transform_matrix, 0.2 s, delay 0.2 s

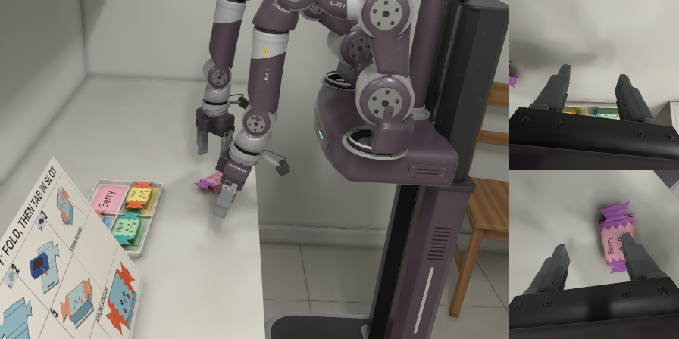R 395 -123 67, 0 0 -100, -75 67 0, 73. L 355 135 76, 28 -6 -96, 22 98 0, 63. Base. Camera 337 1193 712, -4 -89 -46, -100 0 7
right matrix: -0.665 -0.747 0.004 0.395 -0.747 0.665 -0.002 -0.123 -0.002 -0.004 -1.000 0.067; gripper: 0.073
left matrix: -0.936 0.216 0.279 0.355 0.207 0.976 -0.060 0.135 -0.286 0.001 -0.958 0.076; gripper: 0.063
base: 0.000 0.000 0.000

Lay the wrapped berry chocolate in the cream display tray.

right matrix: -0.645 -0.764 0.010 0.380 -0.764 0.645 0.005 -0.083 -0.010 -0.004 -1.000 0.051; gripper: 0.072
left matrix: -0.936 0.216 0.279 0.355 0.207 0.976 -0.061 0.135 -0.286 0.000 -0.958 0.076
